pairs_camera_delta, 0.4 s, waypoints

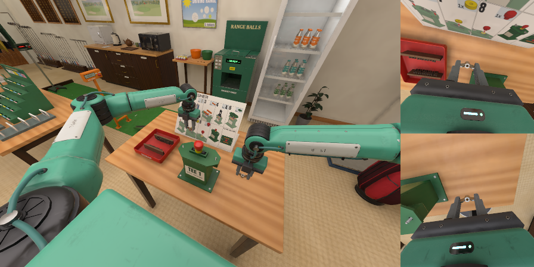R 176 166 547, 0 73 68, 90 30 -32, 33. L -58 -36 766, 0 74 67, 90 30 -33, 33. Base. Head 26 42. Camera 639, 0 -74 -67

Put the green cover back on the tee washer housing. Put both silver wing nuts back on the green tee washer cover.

R: position x=-36 y=-74 z=-48 rotation rx=-0.2 ry=+0.0 rz=-0.1 grip=-33 | L: position x=-5 y=-36 z=-90 rotation rx=-0.1 ry=-0.3 rz=-0.3 grip=-10 | base forward=+0 left=+0 turn_left=+0.0
